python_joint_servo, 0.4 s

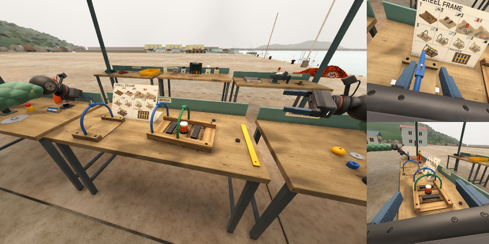R joints -7 63 37 125 -54 53 -50, 581 -456 354, 57 82 -7, 80 -53 26, 110. L joints 104 70 -99 89 -87 38 3, 940 554 263, 79 -25 -57, -30 -95 1, 48. Torso joints 530. Base. Head -4 31. Camera 148 -6 533, 85 -6 -52, -7 -100 0
right.servo_j([-0.128, 1.097, 0.648, 2.177, -0.940, 0.917, -0.868])
right.gripper.move(0.110)
left.servo_j([1.819, 1.214, -1.736, 1.556, -1.525, 0.665, 0.052])
left.gripper.move(0.048)
torso.move(0.530)
base.move(0.000, 0.000, 0.000)
head.move(-0.073, 0.539)

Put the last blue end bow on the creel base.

left.servo_j([1.816, 1.221, -1.752, 1.543, -1.508, 0.647, 0.027])
head.move(-0.071, 0.538)
